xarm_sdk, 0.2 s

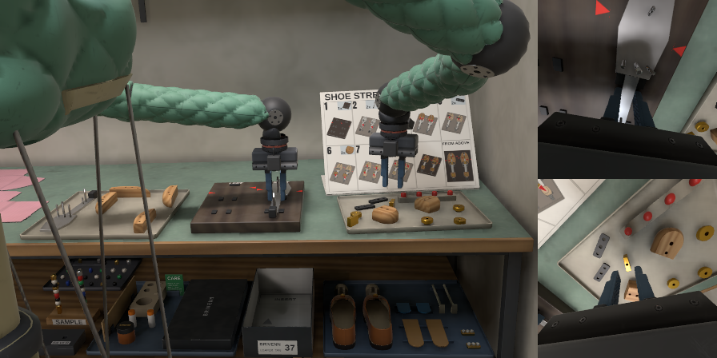R 850 -369 75, 0 0 -100, -1 -100 0, 26. L 758 -92 47, -1 1 -100, 30 -95 -1, 21. Base. Camera -509 -623 507, 88 38 -29, 38 -92 -5
right.set_servo_cartesian([850.4, -369.5, 74.7, -179.7, -0.1, -0.8])
right.set_gripper_position(202)
left.set_servo_cartesian([758.3, -92.0, 47.4, -179.6, 0.3, 17.5])
left.set_gripper_position(165)
base.move(0.0, 0.0, 0.0)

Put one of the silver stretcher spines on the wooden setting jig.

right.set_servo_cartesian([850.2, -369.7, 74.8, -179.8, -0.1, -0.8])
left.set_servo_cartesian([758.2, -92.0, 44.2, -179.5, 0.4, 17.4])
left.set_gripper_position(0)
base.move(0.0, 0.1, 0.0)
